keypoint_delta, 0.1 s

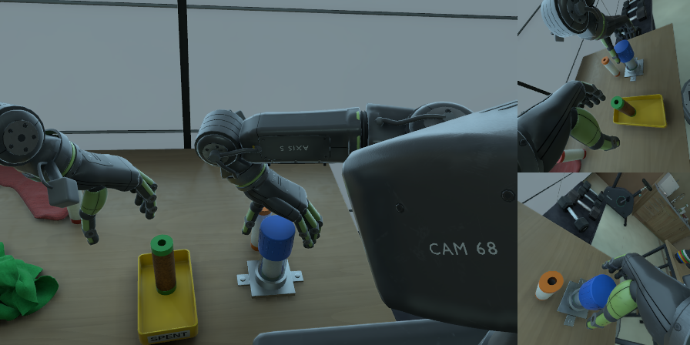R 76 532 506, 0 100 -1, 100 0 -1, 96, tips 12 -10 123, 24 101 126, 4 103 126, -13 95 122, -28 96 106. L -173 465 439, 0 100 0, -74 0 -67, 74, tips 15 -2 125, 21 -91 125, 4 -91 125, -12 -91 121, -28 -93 108. Base. Camera 671, 5 63 78, 100 -8 0

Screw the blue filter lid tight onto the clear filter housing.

R502468499500500495500501508t503501501i497501500m500500500r501507500l500505497 L499500500498500497504500503t500500500i500500499m500499500r500500500l501501500 B500500500
